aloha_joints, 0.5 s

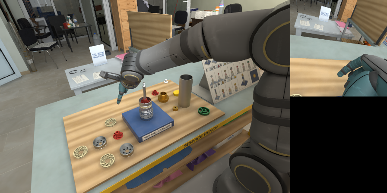R joints -6 2 18 113 -43 33 99, 509 148 942, 25 34 -91, 80 -60 0, 43, tips 13 1 104, 13 77 106, 5 36 62. Torso joints 429. Base. Camera 7 295 1273, 74 -37 -56, -49 -87 -7
[-0.105, 0.043, 0.318, 1.973, -0.744, 0.581, 1.728, 0.53, 0.013, 0.001, 0.104, 0.013, 0.077, 0.106, 0.005, 0.036, 0.062, 0.429, 0.000, 0.000, 0.000]

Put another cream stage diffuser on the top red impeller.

[-0.269, 0.359, 0.276, 1.910, -1.202, 0.579, 2.283, 0.54, 0.013, 0.000, 0.105, 0.013, 0.077, 0.106, 0.005, 0.036, 0.062, 0.429, 0.000, 0.000, 0.000]
